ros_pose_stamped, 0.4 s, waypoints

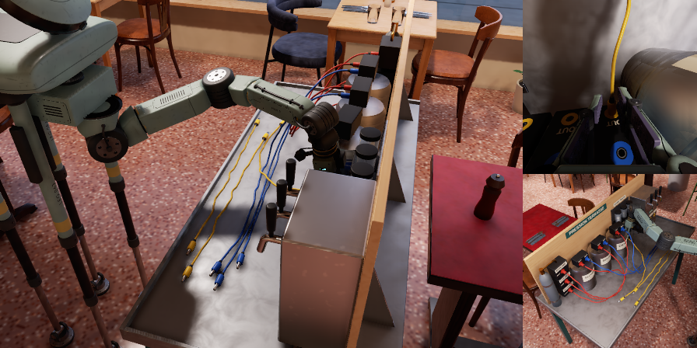R 875 78 113, 19 16 -97, 2 99 16, 25. Base. Camera 978 -901 922, -24 75 -62, 95 30 0
pose: {position: {x: 0.8751, y: 0.0778, z: 0.1134}, orientation: {x: 0.019, y: 0.992, z: 0.081, w: 0.092}}
gripper: {position: 0.0247}
base: {forward: 0.0000, left: 0.0000, turn_left: 0.000}

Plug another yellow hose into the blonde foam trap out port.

pose: {position: {x: 0.7806, y: -0.0124, z: 0.1171}, orientation: {x: 0.235, y: 0.965, z: 0.045, w: 0.107}}
base: {forward: 0.0001, left: 0.0000, turn_left: 0.000}
